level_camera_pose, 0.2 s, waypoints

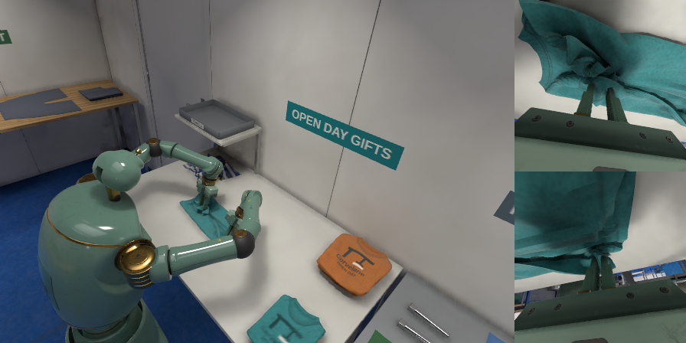R -80 960 879, -49 77 -40, 64 0 -77, 6. L -210 953 1091, -23 95 -19, 65 0 -76, 23. Base. Camera 997, 3 56 83, 100 -5 0
R480740470451577460564500423006 L447738523477595481565500424023 B500500500

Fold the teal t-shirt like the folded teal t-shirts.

R480739469451577459564500424007 L448738523477595481565500424024
